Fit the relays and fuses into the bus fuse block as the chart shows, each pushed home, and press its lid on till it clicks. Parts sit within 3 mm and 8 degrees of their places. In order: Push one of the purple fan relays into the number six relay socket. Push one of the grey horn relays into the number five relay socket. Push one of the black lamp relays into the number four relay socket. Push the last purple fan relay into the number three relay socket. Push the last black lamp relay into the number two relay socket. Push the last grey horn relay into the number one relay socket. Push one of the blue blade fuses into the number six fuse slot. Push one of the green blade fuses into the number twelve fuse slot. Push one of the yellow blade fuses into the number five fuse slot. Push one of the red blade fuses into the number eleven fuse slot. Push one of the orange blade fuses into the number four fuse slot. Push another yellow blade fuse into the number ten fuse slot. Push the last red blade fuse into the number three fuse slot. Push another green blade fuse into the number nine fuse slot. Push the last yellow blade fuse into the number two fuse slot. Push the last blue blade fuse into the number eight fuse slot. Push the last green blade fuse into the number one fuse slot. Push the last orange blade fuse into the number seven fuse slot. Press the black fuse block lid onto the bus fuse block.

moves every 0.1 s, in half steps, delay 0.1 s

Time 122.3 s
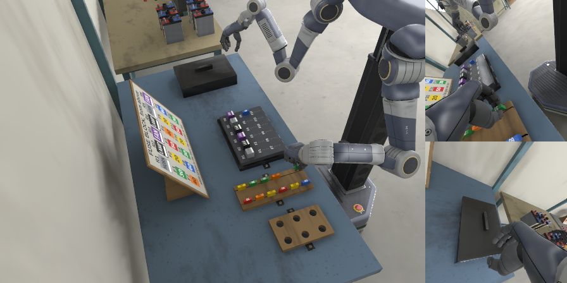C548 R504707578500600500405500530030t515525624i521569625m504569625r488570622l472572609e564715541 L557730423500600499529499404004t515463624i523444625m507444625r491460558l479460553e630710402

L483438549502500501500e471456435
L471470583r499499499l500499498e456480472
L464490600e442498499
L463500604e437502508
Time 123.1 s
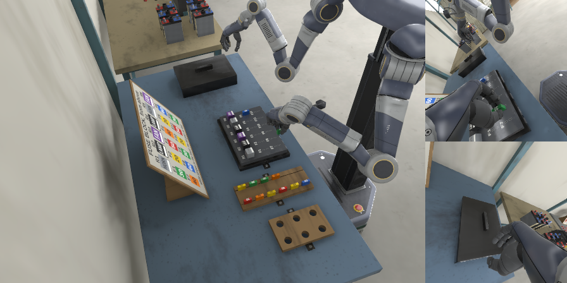C548 R504707578500600500405500530030t515525624i521569625m504569625r488570622l472572609e564715541 L543721461500600500529500404004t515463624i523444625m507444625r490457556l478459551e604704398

L462502601
L462502601
L464502602
L464504602
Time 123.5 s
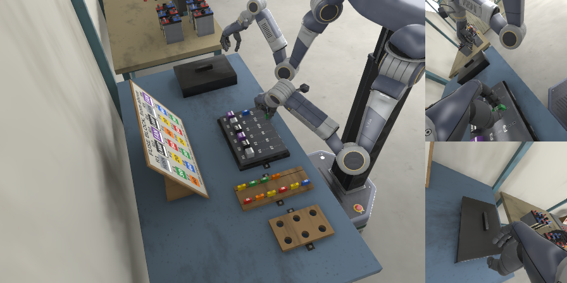C548 R504707578500600500405500530030t515525624i521569625m504569625r488570622l472572609e564715541 L534721483501600501529501404004t515463624i523444625m507444625r490457556l478459551e587701406

L465514598
L468526587e452486548
L480540554e481498530
L491548522
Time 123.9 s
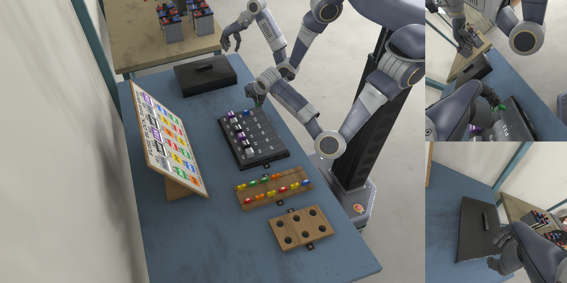C548 R504707578500600500405500530030t515525624i521569625m504569625r488570622l472572609e564715541 L528725501500600501529501404004t515463624i523444625m507444625r490457556l478459551e576697416

L499534504
hold
hold
hold
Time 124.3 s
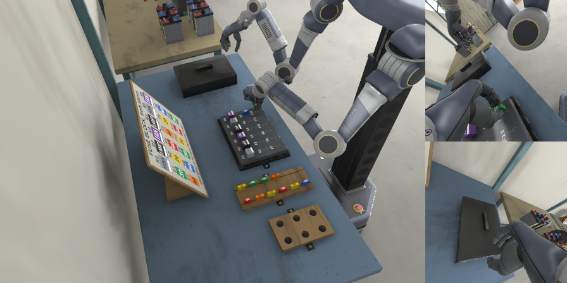C548 R504707578500600500405500530030t515525624i521569625m504569625r488570622l472572609e564715541 L527729502500600501529501404004t515463624i523444625m507444625r490457556l478459551e577699416

L501506498
L501510498i499509496m498511494l500499500
L501510498500498500500
L502510501
L502512501
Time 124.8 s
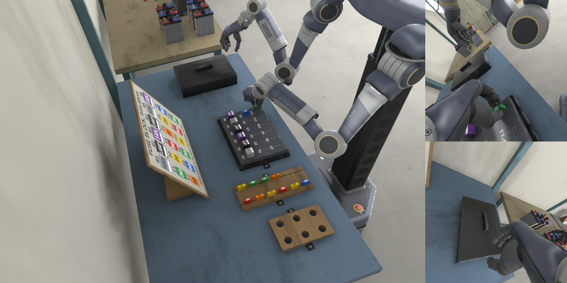C548 R504707578500600500405500530030t515525624i521569625m504569625r488570622l472572609e564715541 L527731501500600501530501405004t515463624i524444625m506444625r490457556l478458551e578700416

L502512499
L502510499
hold
hold
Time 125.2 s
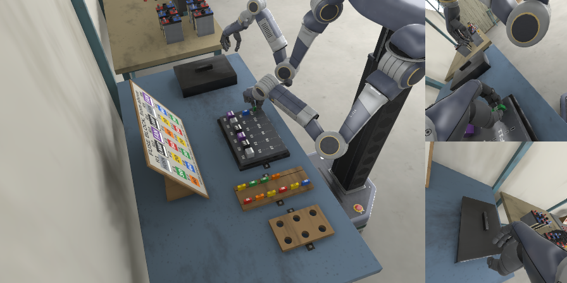C548 R504707578500600500405500530030t515525624i521569625m504569625r488570622l472572609e564715541 L527732502500600502530502405004t515463624i524444625m506444625r490457556l478458551e579700416

L502516501498500501500
L502524501497500503500
L502526501i498508497m499510495
L502526499
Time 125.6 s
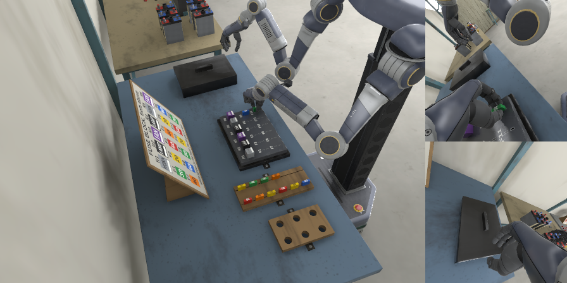C548 R504707578500600500405500530030t515525624i521569625m504569625r488570622l472572609e564715541 L527733502498600501530501405003t515463624i524445625m506445625r490457556l478458551e579701417

L502524499
L501518498498500499500
hold
hold
L500510500t501490497i499504499m500505498
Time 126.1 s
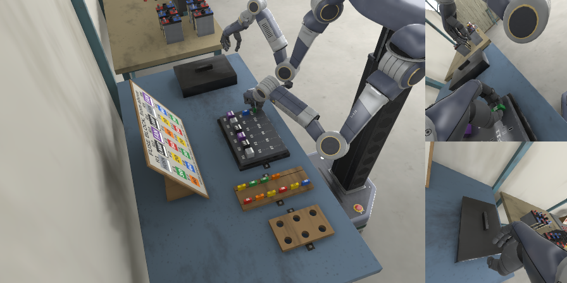C548 R505707578500600500405500530030t515525624i521569625m504569625r488570622l472572609e564715541 L527735502498600501530501405003t515463624i524445625m505445625r490457556l478458551e580701417

L502504501t500499500i500501500m500501500
L500500500t500501500i500499500m500499500
L500492500t500502500i500497500m500497500
L502470499t500503500i500496500m500496500
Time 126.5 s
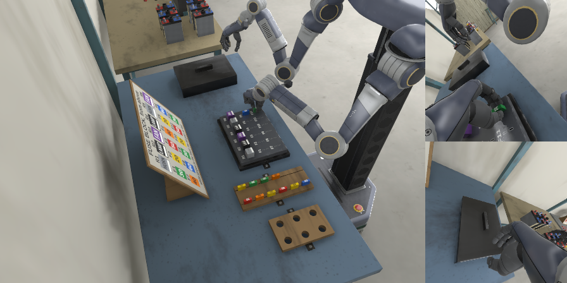C548 R504707578500600500405500530030t515525624i521569625m504569625r488570622l472572609e564715541 L527734502499600500530500405008t515466624i524443625m506443625r490457556l478458551e579701417

L503450490i500496500
L504456459m500497500r500500501l500500501e498484470
L504470424t500501500i500498500m500497500r500501502l500502503
L504486401t500501500i500498500r500502506l501502505
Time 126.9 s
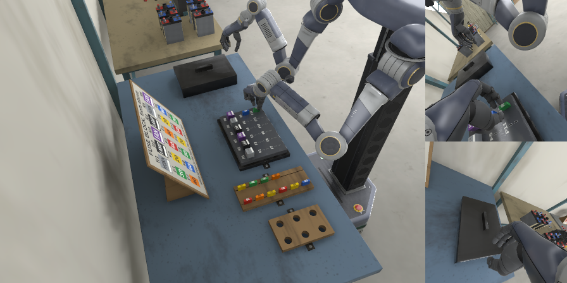C548 R504707578500600499405500530030t515525624i521569625m504569625r488570622l472572609e564715541 L527725493498600500530500405014t515468624i524439625m506439625r490457557l478458552e580698411

L506496395i499498500r500501504l500501503
L505502397t500501500m501499500l501502503
L503502397r500500502l501502503
L504502395499502498500e542498462
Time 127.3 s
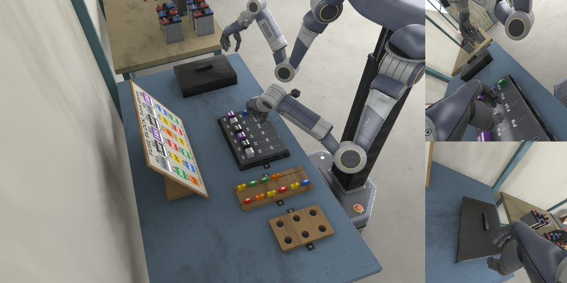C548 R504707578500600500405500530030t515525624i521569625m504569625r488570622l472572609e564715541 L528724470498600500530501405017t515469624i523437625m506437625r490459562l479461557e591701402

L504502395r500500502e540494464
L503502397r500500502l500500501e539494468
L503502397r500500502e535494473
L503502397l500499501e531492474
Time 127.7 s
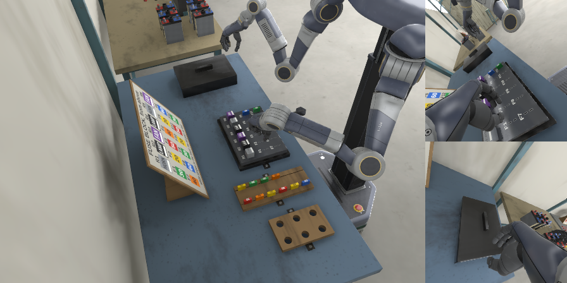C548 R504707578500600500405500530030t515525624i521569625m504569625r488570622l472572609e564715541 L529724447499600500529501404017t515469624i523437625m507437625r490459564l479462558e600700395

L503502397r500501501e526488474
L504502395r500501501l500499501e523486473
L504502395e518484474
L503500397e513480477
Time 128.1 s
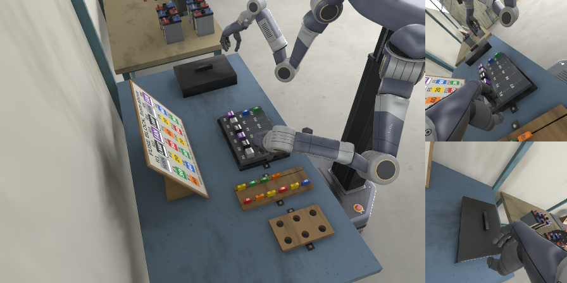C548 R504707578500600500405500530030t515525624i521569625m504569625r488570622l472572609e564715541 L529724424499600500529500404017t515469624i523437625m507437625r490460566l478461559e606697389

L503502399e509478478
L504514401e506480479
L503526411e505484485
L502538442
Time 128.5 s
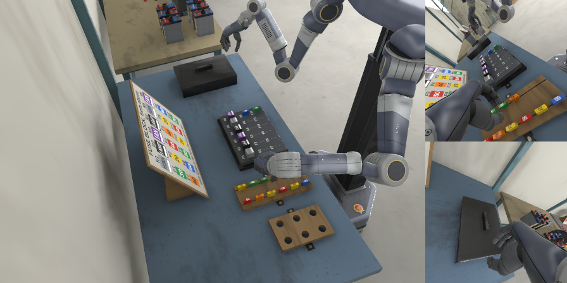C548 R504707578500600500405500530030t515525624i521569625m504569625r488570622l472572609e564715541 L530727403499600500529501404017t515469624i523437625m507437625r490460566l478461560e608693385

L503544476
L502530494
hold
hold
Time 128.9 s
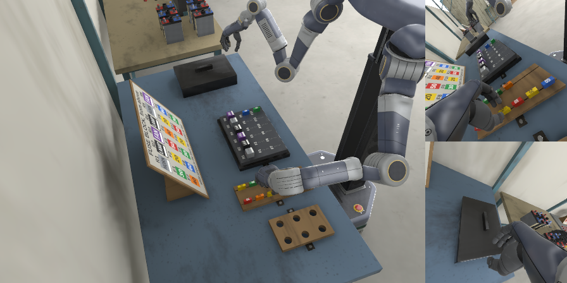C548 R504707578500600500405500530030t515525624i521569625m504569625r488570622l472572609e564715541 L530733399499600500529500404017t515469624i523437625m507437625r490460566l478461560e608694386

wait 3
L501500502
hold
L501502502
hold
hold
L504516501
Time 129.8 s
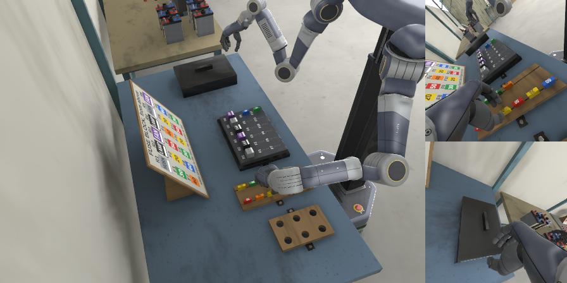C548 R504707578500600500405500530030t515525624i521569625m504569625r488570622l472572609e564715541 L530733399499600500529500404017t515469624i523437625m507437625r490460566l478461560e608694386

L504530499t500496500i500503500m500504500
L504532499501502498500t500495500i500504500m500505500
L504528501t500495500m500505500
L502518501500500500500t500495500i500504500m500505500
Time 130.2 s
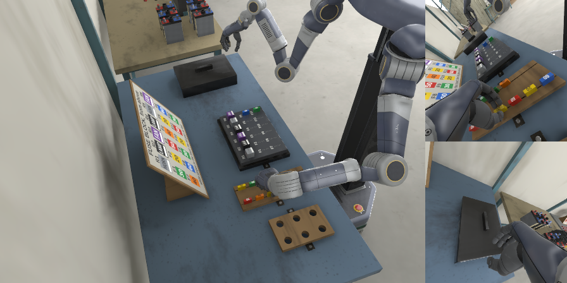C548 R504707578500600500405500530030t515525624i521569625m504569625r488570622l472572609e564715541 L530739399500600500529500404009t515465624i523441625m507441625r490460566l478461560e608696388

Lt500495500i500504500m500505500
L502502501t500501500i500504500m499500500
Lt500495499i500501500m499502499
Lt501486495i499504498m499506497r500500498l501500498
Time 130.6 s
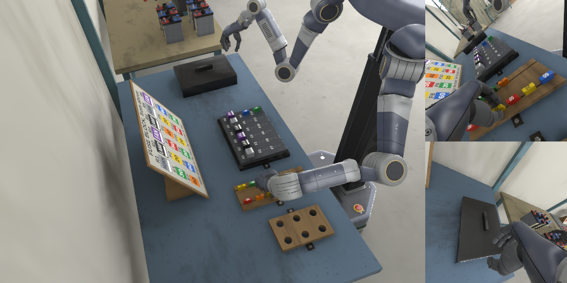C548 R504707578500600500405500530030t515525624i521569625m504569625r488570622l472572609e564715541 L530739399500600500529500404007t515465625i524443626m506443625r490460566l478461560e608696388

Lt502478492i498507497m500510496r500500497
Lt503478491i498509496m500511495l501500497
Li498510496r500500497
L502498501r500500497l501500498
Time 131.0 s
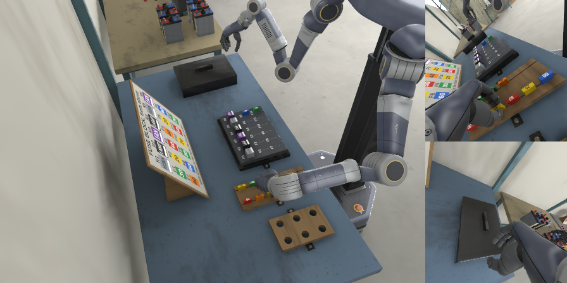C548 R504707578500600500405500530030t515525624i521569625m504569625r488570622l472572609e564715541 L530740399500600500529500404004t515462624i523443625m507444625r490460562l479461557e608696388

L502480501r500500497l500500498
L502458501r500500497l500500498
L501432504e496476480
L500416513r500499497l500499498
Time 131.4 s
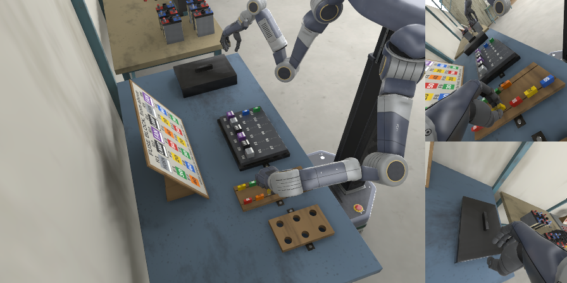C548 R504707578500600500405500530030t515525624i521569625m504569625r488570622l472572609e564715541 L530731400500600500529500404004t515462624i523443625m507444625r490460559l479461554e608694386

L498434543
L491464579
L490486597m498511494r499499499l500499498
L488496603502502501500e482514520
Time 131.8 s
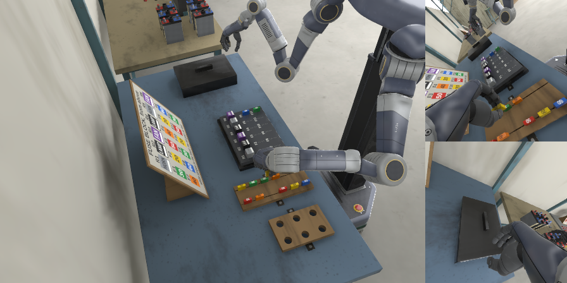C548 R504707578500600500405500530030t515525624i521569625m504569625r488570622l472572609e564715541 L528721414500600500529500404004t515462624i523443625m507444625r490459557l478459552e604694387

L488502603e478512518
L489502601502500501500t502479492r500498499e475512522
L491502602e472510525
L489500601e467506526
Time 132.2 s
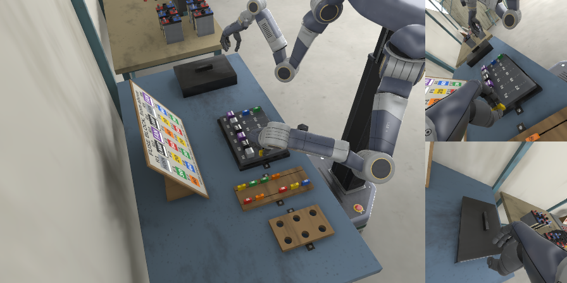C548 R504707578500600500405500530030t515525624i521569625m504569625r488570622l472572609e564715541 L525721436500600501528501404004t515462624i523443625m506444625r490457556l478459551e599696391

L488500603e463506527
L490502603e460504528
L491502602502500501500e458500529
L489500601e457496533
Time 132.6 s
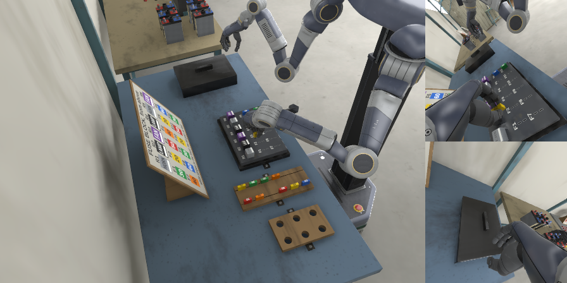C548 R504707578500600500405500530030t515525624i521569625m504569625r488570622l472572609e564715541 L522721459500600501528501404004t515462624i523443625m506444625r490457556l478459551e589696397

L489500601e454494536
L489502599t501479491m500510495e455494541
L491514595e460498542
L492528585501500502500e469502541
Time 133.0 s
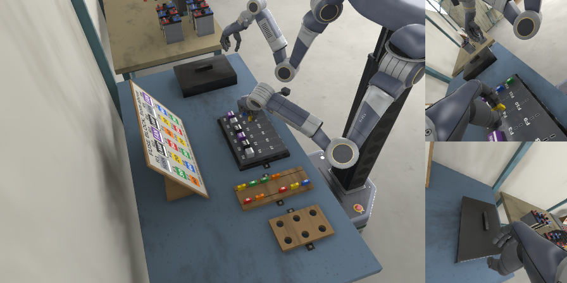C548 R504707578500600500405500530030t515525624i521569625m504569625r488570622l472572609e564715541 L519722481500600501528501404004t515462624i523443625m506444625r490457556l478459551e579694406

L495540553
L498542520
L501528502
hold
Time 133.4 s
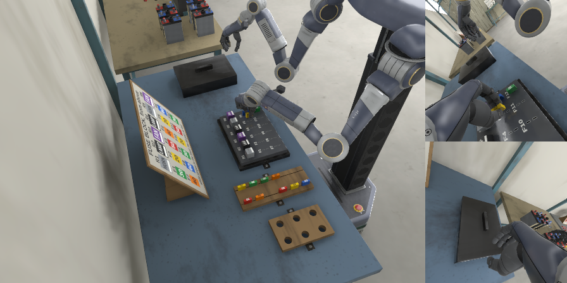C548 R504707578500600500405500530030t515525624i521569625m504569625r488570622l472572609e564715541 L518729488500600502528502404004t515462624i523443625m506444625r490457556l478459551e578697411

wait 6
L502502499
hold
hold
hold
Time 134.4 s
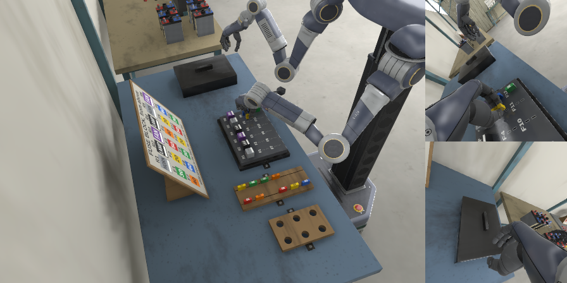C548 R504707578500600500405500530030t515525624i521569625m504569625r488570622l472572609e564715541 L518729488499600502528502404004t515462624i523443625m506444625r490457556l478459551e578697410

L502504501500502500500
L504508501t501480492
L502510501500502500500
L502512499
L502512499
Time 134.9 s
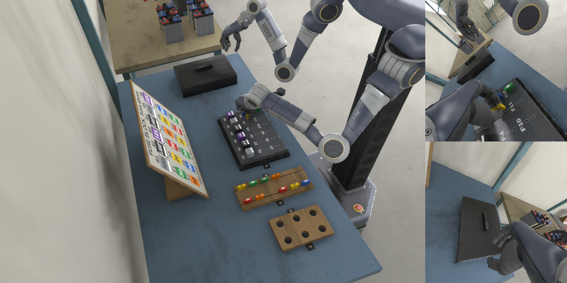C548 R504707578500600500405500530030t515525624i521569625m504569625r488570622l472572609e564715541 L518731488500600502527502404004t515462624i523443625m506444625r490457556l478459551e578697411

L502512499
hold
hold
L502506501
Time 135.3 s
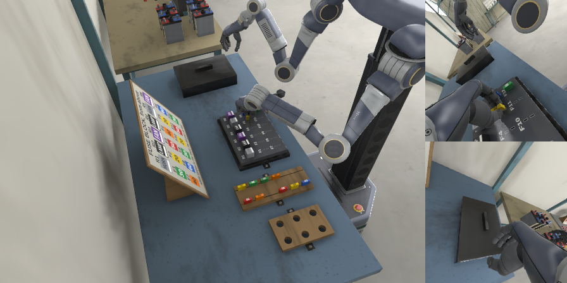C548 R504707578500600500405500530030t515525624i521569625m504569625r488570622l472572609e564715541 L518732488500600502527502404004t515462624i523443625m506444625r490457556l478459551e579698411

hold
L502508499
L502514499
L502522499
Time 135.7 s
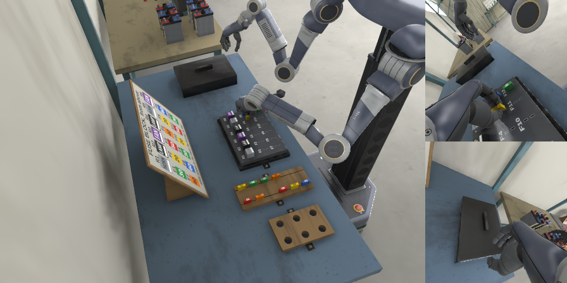C548 R504707578500600500405500530030t515525624i521569625m504569625r488570622l472572609e564715541 L518732488499600502527502404004t515462624i523443625m506444625r490457556l478459551e579698411

L502524501
L502526499500500500500
L502524499
hold
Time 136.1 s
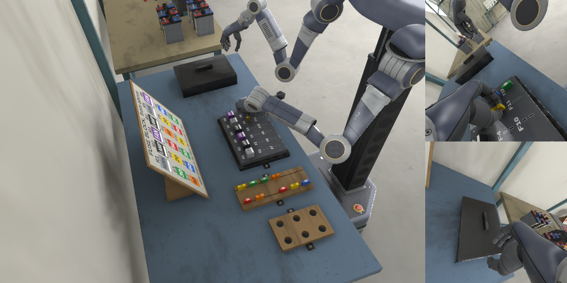C548 R504707578500600500405500530030t515525624i521569625m504569625r488570622l472572609e564715541 L518735488499600503527503404003t515462624i523444625m506444625r490457556l478459551e580699411

hold
L502508501t500489496i500505498m500505498
L502502501t500499500i500501500m500501500
L502498501t500501500i500499500m500499500
L502490501t500502500i499497500m500497500
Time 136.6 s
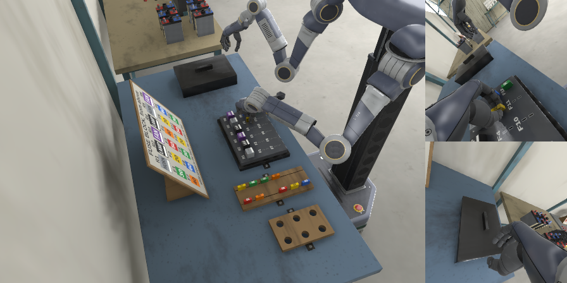C548 R504707578500600500405500530030t515525624i521569625m504569625r488570622l472572609e564715541 L518734488499600502527502404006t515464625i523443625m506443625r490457556l478459551e580699411

L502470499t500503500i500496500m500496500
L504450493t500503500i500496500m500496500
L511454462t500504500i500499500r500500501l500500501e507484471
L521470429i500499500r500502504l500501503
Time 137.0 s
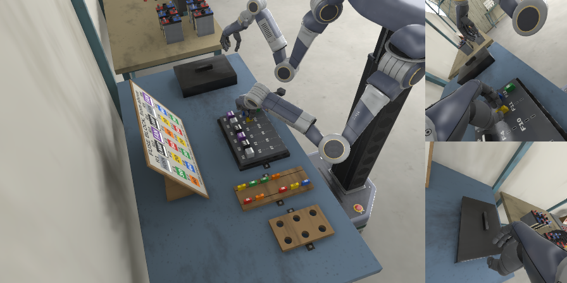C548 R504707578500600500405500530030t515525624i521569625m504569625r488570622l472572609e564715541 L519727486499600502527503404013t514467625i523438625m506439625r490457556l478459551e579696408

L525486407m500499500r500501503l501503504
L526496404498500499500r500502506l501502505
L526502404r500500504
L527502402t501500500i501499500r500500504l501500503e554506464
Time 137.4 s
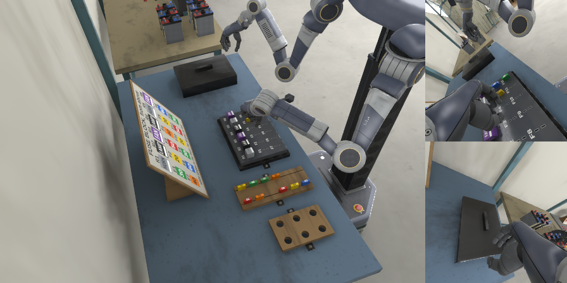C548 R504707578500600500405500530030t515525624i521569625m504569625r488570622l472572609e564715541 L524724466499600502527502404016t514469624i523438625m506438625r490459561l479461556e591699400

L527502402499498498500r500500502l500500502e554504466
L527502402r500500502l500500502e550502471
L527502402498500499500e547500474
L525502401r500500502l500500501e545498476
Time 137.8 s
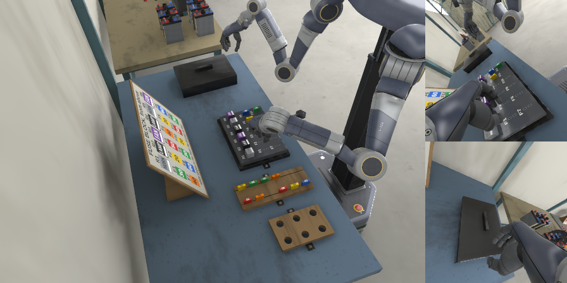C548 R504707578500600500405500530030t515525624i521569625m504569625r488570622l472572609e564715541 L530724445500600502528502404017t515469624i524437625m506437625r490459564l479461559e603700393

L525502401r500501501e542496479
L525502401r500501501e537492480
L526502404498498499500e533488479
L526504405
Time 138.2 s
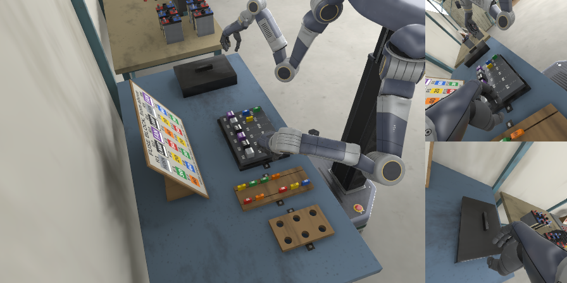C548 R504707578500600500405500530030t515525624i521569625m504569625r488570622l472572609e564715541 L535724423499600501528501404017t515469624i524437625m506437625r490460566l478461559e612698389

L525514407
L522528417
L513540448
L506542479
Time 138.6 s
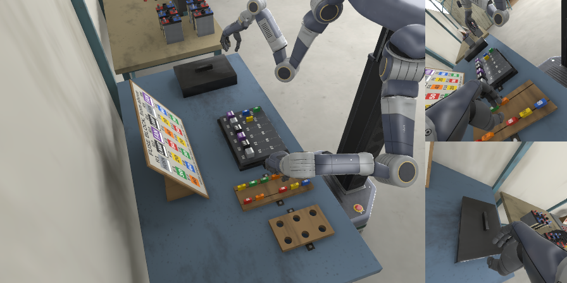C548 R504707578500600500405500530030t515525624i521569625m504569625r488570622l472572609e564715541 L540728404499600501529501404017t515469624i524437625m506437625r490460566l478461559e617698387

L504528495498500499500
hold
hold
hold
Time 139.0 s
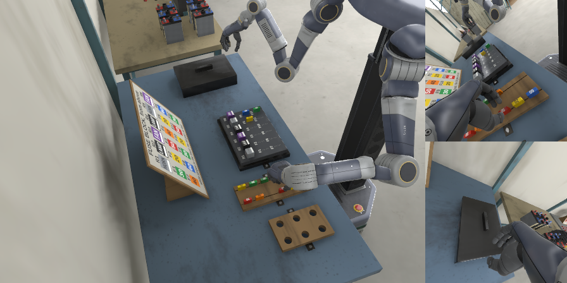C548 R504707578500600500405500530030t515525624i521569625m504569625r488570622l472572609e564715541 L541732402500600500529500404017t515469624i524437625m506437625r490460566l478461559e617699388

L502516501
L504530501t500495500i500503500m500504500
L504534501i500504500m500505500
L502528501t500495500m500505500
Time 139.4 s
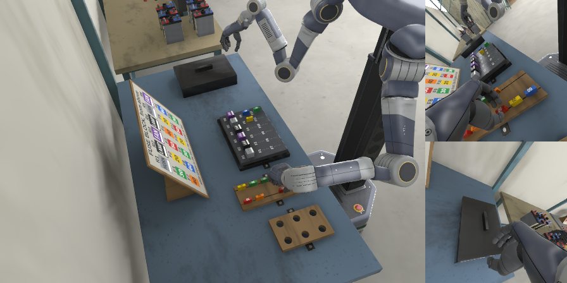C548 R504707578500600500405500530030t515525624i521569625m504569625r488570622l472572609e564715541 L541737402500600500529500404011t515466625i524439625m506441625r490460566l478461559e618700390

L502518501t500495500i500504500m500505500
Lt500495500i500504500m500505500
Lt500500499m500500499
Lt500492497i499502499m499504498r500500499
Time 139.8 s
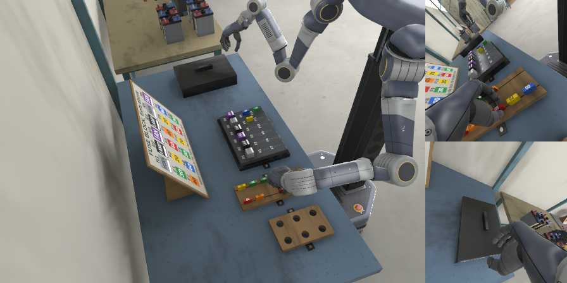C548 R504707578500600500405500530030t515525624i521569625m504569625r488570622l472572609e564715541 L541739402500600500529500404006t515464625i524443626m507443626r490460566l478461559e618701390

Lt501483494i498505498m499507496r500500497l501499498
Lt503477491i498508497m499511495
L502502501r500500497l501499497
Li498509496r500500497
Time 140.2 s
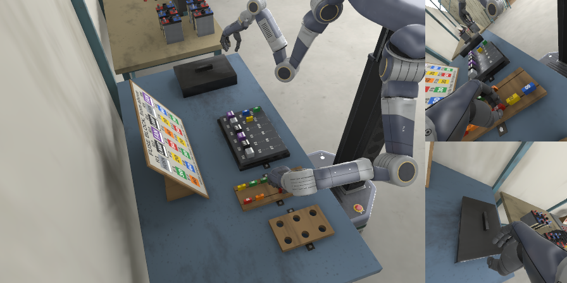C548 R504707578500600500405500530030t515525624i521569625m504569625r488570622l472572609e564715541 L541739402500600500529500404004t515462624i524442625m506443625r490460563l479460557e618701390

Lt502480492r500500497l500500498
Lr500500497l500500498
hold
L501502502r500499497l500499498
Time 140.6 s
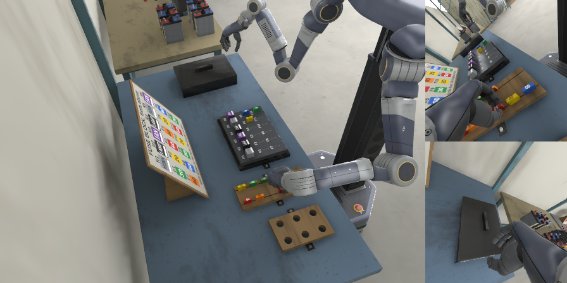C548 R504707578500600500405500530030t515525624i521569625m504569625r488570622l472572609e564715541 L541740402500600500529500404004t515462624i523443625m506443625r490460560l479460554e618701390

hold
Lr500499498l500499498
hold
Lr499499498l500499498
L502492501e500492492
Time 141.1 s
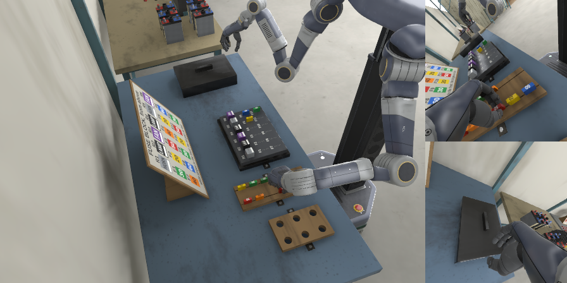C548 R504707578500600500405500530030t515525624i521569625m504569625r488570622l472572609e564715541 L541740402500600500529500404004t515462624i523443625m506444625r490459557l478459552e618701390

L502472501
L501444502
L500418506
L498422527
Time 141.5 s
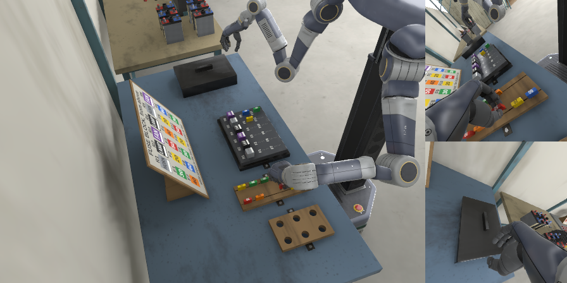C548 R504707578500600500405500530030t515525624i521569625m504569625r488570622l472572609e564715541 L541728403500600500529500404004t515462624i523442625m506444625r490458556l478458551e617697387

L494450561e483492495
L492478589e481504507
L491494602502502501500
L490500603502502501500
